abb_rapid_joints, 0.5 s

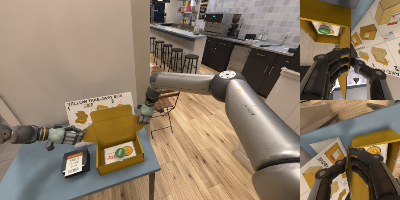R joints 99 30 -114 68 -56 19 -32, 701 -194 183, 18 26 -95, -96 26 -11, 0, tips 0 -8 144, 23 6 146, 0 7 146, -23 8 146. L joints 76 41 -87 65 -39 37 -44, 706 142 199, 22 -82 -53, 97 23 5, 0, tips 0 7 142, 23 -9 145, 0 -9 145, -23 -9 145. Torso joints 786. Base. Camera 136 -31 733, 77 -29 -56, -35 -94 0
T_ROB_R: MoveAbsJ [99.2,30.1,-114.0,68.2,-56.2,19.1,-31.9], vmax, fine, tool0;
T_ROB_R: g_MoveTo 0.0;
T_ROB_R: Set_thumb [0.0,-8.3,144.4];
T_ROB_R: Set_index [23.0,5.8,146.2];
T_ROB_R: Set_middle [0.0,7.1,146.4];
T_ROB_R: Set_ring [-23.0,8.2,146.4];
T_ROB_L: MoveAbsJ [76.1,41.5,-87.0,65.2,-39.0,36.7,-43.7], vmax, fine, tool0;
T_ROB_L: g_MoveTo 0.0;
T_ROB_L: Set_thumb [0.0,6.8,141.6];
T_ROB_L: Set_index [23.0,-8.7,145.0];
T_ROB_L: Set_middle [0.0,-8.8,145.3];
T_ROB_L: Set_ring [-23.0,-8.9,144.9];
Set_torso [786.3];
Set_base [0.0,0.0,0.0];

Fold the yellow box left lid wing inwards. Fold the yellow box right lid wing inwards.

T_ROB_R: MoveAbsJ [97.7,33.0,-108.7,76.2,-59.3,8.6,-10.2], vmax, fine, tool0;
T_ROB_R: Set_thumb [0.0,12.4,132.4];
T_ROB_R: Set_index [23.0,-5.1,141.3];
T_ROB_R: Set_middle [0.0,-4.8,141.3];
T_ROB_R: Set_ring [-23.0,-3.6,141.5];
T_ROB_L: MoveAbsJ [69.1,49.9,-80.9,84.4,-31.2,17.4,-27.4], vmax, fine, tool0;
T_ROB_L: Set_thumb [0.0,-7.2,134.2];
T_ROB_L: Set_index [23.0,0.4,141.1];
T_ROB_L: Set_middle [0.0,-0.3,141.9];
T_ROB_L: Set_ring [-23.0,-1.1,141.8];
Set_torso [787.4];
Set_base [0.0,-0.2,0.0];
